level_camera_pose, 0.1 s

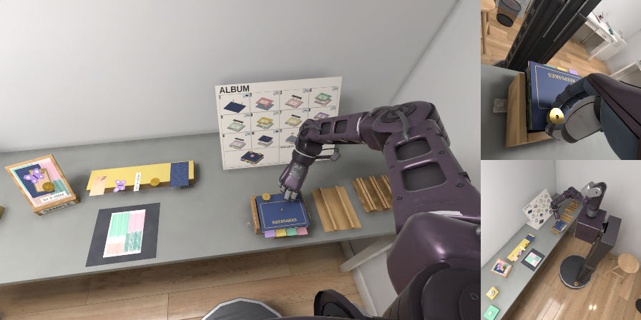R 158 646 342, -1 100 0, -50 0 -86, 20, tips 13 22 105, 20 55 106, 6 56 106, -9 33 55, -18 33 50. Base. Camera 1576, 0 81 59, 100 0 0
R539661336499600500450500414020t500500500i500500500m500500500r500500500l500500500 B500500500

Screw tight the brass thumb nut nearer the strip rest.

R539662335500600500434500425004t500506498i499497498m500497499r500500499l500500499
